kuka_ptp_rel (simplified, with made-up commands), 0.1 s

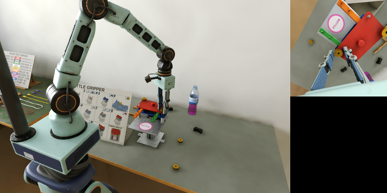R joints 33 21 -11 109 5 50 -9, 367 -303 234, 0 -1 -100, 60 80 0, 35. Torso joints 372. Base. Camera -457 -562 743, 81 35 -46, 40 -92 0

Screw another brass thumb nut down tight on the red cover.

PTP_REL {A1 2.05, A2 -0.17, A3 2.38, A4 0.12, A5 -1.12, A6 -0.09, A7 -11.75}
